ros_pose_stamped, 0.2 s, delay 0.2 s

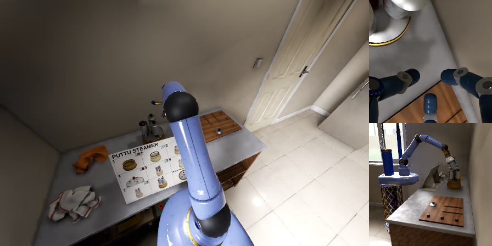R 679 -67 251, 43 -4 -90, 50 -82 28, 30, tips 0 -24 147, 20 12 146, -20 11 147. Base. Camera 15 116 785, 66 -31 -68, -42 -91 0
pose: {position: {x: 0.6792, y: -0.0673, z: 0.2508}, orientation: {x: 0.931, y: 0.288, z: 0.205, w: 0.087}}
gripper: {position: 0.0304}
thumb: {thumb_x: 0.0000, thumb_y: -0.0236, thumb_z: 0.1470}
index: {index_x: 0.0199, index_y: 0.0116, index_z: 0.1461}
middle: {middle_x: -0.0199, middle_y: 0.0114, middle_z: 0.1469}
base: {forward: 0.0000, left: 0.0000, turn_left: 0.000}

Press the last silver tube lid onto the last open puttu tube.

pose: {position: {x: 0.6590, y: -0.1228, z: 0.2314}, orientation: {x: 0.928, y: 0.236, z: 0.258, w: 0.128}}
gripper: {position: 0.0299}
index: {index_x: 0.0201, index_y: 0.0116, index_z: 0.1460}
middle: {middle_x: -0.0198, middle_y: 0.0113, middle_z: 0.1469}
base: {forward: 0.0000, left: 0.0001, turn_left: 0.000}
